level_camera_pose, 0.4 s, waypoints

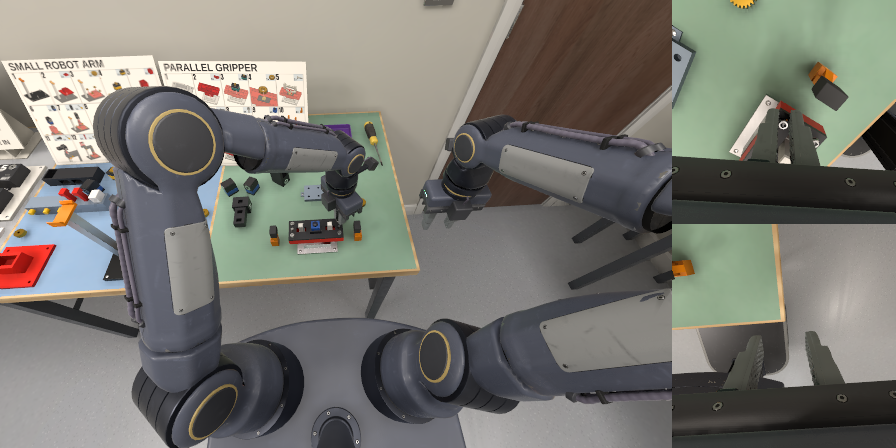R 221 499 313, 0 100 0, 100 0 8, 40. L 11 593 389, 0 100 0, 54 0 -84, 10. Base. Head -4 58. Camera 671, 0 85 53, 100 0 0
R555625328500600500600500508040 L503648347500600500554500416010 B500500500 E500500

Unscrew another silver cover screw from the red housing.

L502648348500600500577500436006
